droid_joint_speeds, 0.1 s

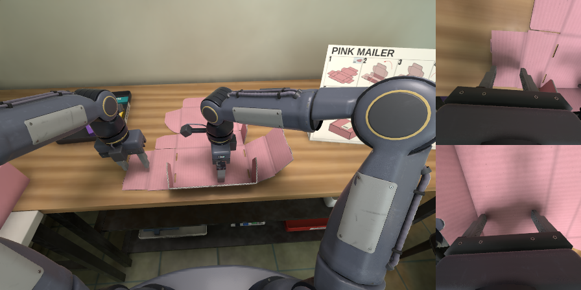R joints -13 36 25 95 -33 68 -40, 432 -30 15, 0 0 -100, 100 3 0, 100. L joints 4 15 10 103 -20 64 16, 427 218 37, 2 -9 -100, 2 -100 9, 52. Torso joints 330. Base. Camera 48 -4 541, 66 -4 -75, -5 -100 0

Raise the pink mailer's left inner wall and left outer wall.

[0.00, 0.00, 0.00, 0.00, 0.00, 0.00, 0.00, 0.09, 0.01, 0.04, 0.00, -0.02, -0.01, 0.01, -0.01, 0.27, 0.001, 0.000, 0.000, 0.00]
